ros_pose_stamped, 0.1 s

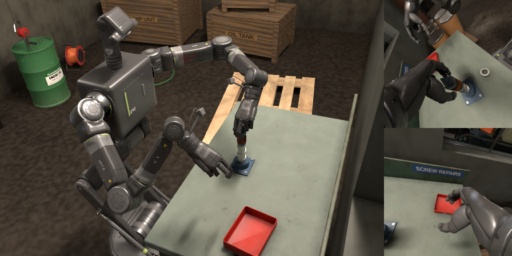R 501 -153 240, 14 38 -91, 94 -34 0, 65, tips 15 7 124, 23 87 126, 6 87 125, -10 40 66, -21 39 60. L 479 128 195, -1 0 -100, 5 100 0, 47, tips 15 -16 125, 23 -78 125, 7 -77 126, -10 -40 66, -21 -39 60. Base. Camera 870 -956 1072, -40 70 -59, 89 44 -8
right_pose: {position: {x: 0.5006, y: -0.1530, z: 0.2402}, orientation: {x: -0.802, y: -0.561, z: -0.170, w: 0.117}}
right_gripper: {position: 0.0652}
right_thumb: {thumb_x: 0.0150, thumb_y: 0.0068, thumb_z: 0.1244}
right_index: {index_x: 0.0235, index_y: 0.0868, index_z: 0.1256}
right_middle: {middle_x: 0.0060, middle_y: 0.0871, middle_z: 0.1254}
right_ring: {ring_x: -0.0097, ring_y: 0.0402, ring_z: 0.0661}
right_little: {little_x: -0.0212, little_y: 0.0390, little_z: 0.0596}
left_pose: {position: {x: 0.4792, y: 0.1280, z: 0.1951}, orientation: {x: -0.025, y: -1.000, z: -0.001, w: 0.004}}
left_gripper: {position: 0.0469}
left_thumb: {thumb_x: 0.0148, thumb_y: -0.0157, thumb_z: 0.1247}
left_index: {index_x: 0.0234, index_y: -0.0778, index_z: 0.1254}
left_middle: {middle_x: 0.0067, middle_y: -0.0774, middle_z: 0.1257}
left_ring: {ring_x: -0.0100, ring_y: -0.0403, ring_z: 0.0660}
left_little: {little_x: -0.0215, little_y: -0.0389, little_z: 0.0596}
base: {forward: 0.0000, left: 0.0000, turn_left: 0.000}

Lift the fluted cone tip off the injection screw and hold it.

right_pose: {position: {x: 0.5011, y: -0.1534, z: 0.2401}, orientation: {x: -0.802, y: -0.561, z: -0.171, w: 0.118}}
right_gripper: {position: 0.0657}
right_thumb: {thumb_x: 0.0150, thumb_y: 0.0062, thumb_z: 0.1244}
right_index: {index_x: 0.0235, index_y: 0.0866, index_z: 0.1256}
right_middle: {middle_x: 0.0060, middle_y: 0.0869, middle_z: 0.1253}
right_ring: {ring_x: -0.0097, ring_y: 0.0403, ring_z: 0.0661}
right_little: {little_x: -0.0207, little_y: 0.0390, little_z: 0.0600}
left_pose: {position: {x: 0.4798, y: 0.1261, z: 0.1949}, orientation: {x: -0.271, y: -0.963, z: -0.002, w: 0.000}}
left_gripper: {position: 0.0474}
left_thumb: {thumb_x: 0.0150, thumb_y: -0.0155, thumb_z: 0.1248}
left_index: {index_x: 0.0234, index_y: -0.0779, index_z: 0.1255}
left_middle: {middle_x: 0.0066, middle_y: -0.0770, middle_z: 0.1256}
left_ring: {ring_x: -0.0100, ring_y: -0.0402, ring_z: 0.0661}
left_little: {little_x: -0.0209, little_y: -0.0394, little_z: 0.0597}
